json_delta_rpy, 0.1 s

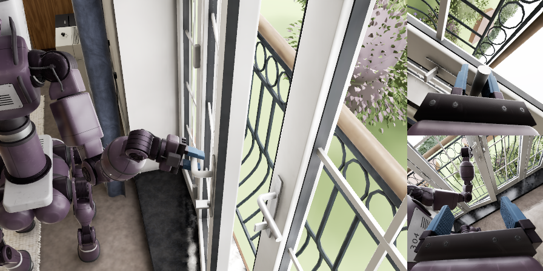R 468 -112 1179, 24 93 -28, 92 -30 -24, 94. L 628 605 1067, 30 91 -30, -21 37 91, 29. Camera 1401 382 1862, -72 22 -66, 27 96 2

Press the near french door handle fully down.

{"left": {"position": {"x": -1.8, "y": 0.2, "z": 7.9}, "rotation": {"roll": 1.0, "pitch": 3.9, "yaw": 0.1}}}
